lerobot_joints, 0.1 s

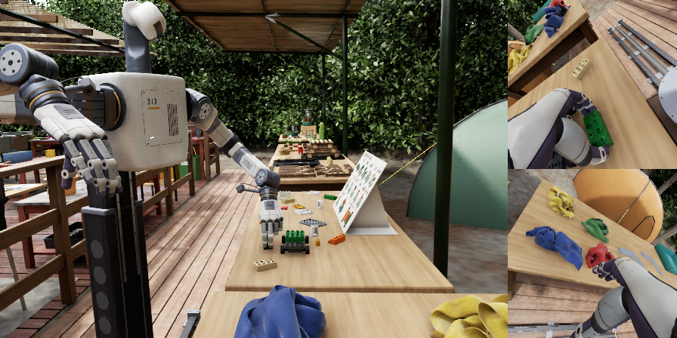R joints 83 115 -72 131 -92 61 -160, 359 -450 356, 0 0 -100, 100 0 0, 96, tips 15 -12 123, 21 106 124, 4 106 125, -13 107 122, -28 104 102. L joints -23 62 -15 118 70 -40 -40, 317 268 22, 0 -1 -100, -51 86 0, 59, tips 15 -10 125, 24 -84 125, 6 -84 125, -10 -40 63, -21 -39 56. Torso joints 731. Base. Camera 905 -874 468, -48 87 -15, 88 48 -4
{"right_j1.pos": 82.7, "right_j2.pos": 115.0, "right_j3.pos": -72.4, "right_j4.pos": 131.3, "right_j5.pos": -92.3, "right_j6.pos": 60.9, "right_j7.pos": -160.2, "right_grip.pos": 100, "right_thumb_x.pos": 15.0, "right_thumb_y.pos": -12.0, "right_thumb_z.pos": 123.1, "right_index_x.pos": 21.1, "right_index_y.pos": 105.7, "right_index_z.pos": 124.2, "right_middle_x.pos": 4.0, "right_middle_y.pos": 106.3, "right_middle_z.pos": 125.3, "right_ring_x.pos": -12.5, "right_ring_y.pos": 106.7, "right_ring_z.pos": 121.6, "right_little_x.pos": -28.1, "right_little_y.pos": 104.4, "right_little_z.pos": 102.2, "left_j1.pos": -23.2, "left_j2.pos": 61.6, "left_j3.pos": -15.5, "left_j4.pos": 118.2, "left_j5.pos": 70.0, "left_j6.pos": -39.9, "left_j7.pos": -40.2, "left_grip.pos": 61, "left_thumb_x.pos": 15.5, "left_thumb_y.pos": -10.2, "left_thumb_z.pos": 124.6, "left_index_x.pos": 23.5, "left_index_y.pos": -83.8, "left_index_z.pos": 125.5, "left_middle_x.pos": 6.4, "left_middle_y.pos": -83.6, "left_middle_z.pos": 125.4, "left_ring_x.pos": -9.6, "left_ring_y.pos": -40.3, "left_ring_z.pos": 62.7, "left_little_x.pos": -21.0, "left_little_y.pos": -39.2, "left_little_z.pos": 56.5, "t1.pos": 731.5, "forward.pos": 0.0, "left.pos": 0.0, "turn_left.pos": 0.0}

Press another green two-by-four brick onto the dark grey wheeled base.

{"right_j1.pos": 82.7, "right_j2.pos": 115.0, "right_j3.pos": -72.4, "right_j4.pos": 131.3, "right_j5.pos": -92.3, "right_j6.pos": 60.9, "right_j7.pos": -160.2, "right_grip.pos": 100, "right_thumb_x.pos": 14.9, "right_thumb_y.pos": -12.0, "right_thumb_z.pos": 123.1, "right_index_x.pos": 21.1, "right_index_y.pos": 105.6, "right_index_z.pos": 124.3, "right_middle_x.pos": 3.9, "right_middle_y.pos": 106.3, "right_middle_z.pos": 125.3, "right_ring_x.pos": -12.6, "right_ring_y.pos": 106.7, "right_ring_z.pos": 121.6, "right_little_x.pos": -28.2, "right_little_y.pos": 104.3, "right_little_z.pos": 102.2, "left_j1.pos": -23.7, "left_j2.pos": 62.4, "left_j3.pos": -14.8, "left_j4.pos": 119.2, "left_j5.pos": 70.1, "left_j6.pos": -40.0, "left_j7.pos": -39.4, "left_grip.pos": 46, "left_thumb_x.pos": 16.3, "left_thumb_y.pos": -29.6, "left_thumb_z.pos": 122.5, "left_index_x.pos": 22.5, "left_index_y.pos": -72.0, "left_index_z.pos": 124.4, "left_middle_x.pos": 6.4, "left_middle_y.pos": -71.7, "left_middle_z.pos": 122.5, "left_ring_x.pos": -9.7, "left_ring_y.pos": -40.4, "left_ring_z.pos": 60.3, "left_little_x.pos": -20.0, "left_little_y.pos": -40.2, "left_little_z.pos": 54.5, "t1.pos": 731.5, "forward.pos": 0.0, "left.pos": 0.0, "turn_left.pos": 0.0}
